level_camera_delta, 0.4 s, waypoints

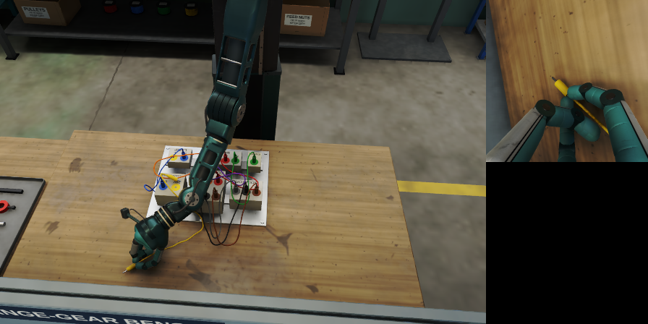R -299 1007 464, -49 79 -37, 63 61 48, 16, tips 0 30 106, 8 5 149, -9 5 149. Base. Camera 1866, 0 77 63, 100 0 0

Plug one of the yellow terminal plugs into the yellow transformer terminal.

R501476501500500500485t500500501i495497497m505497497 B500500500
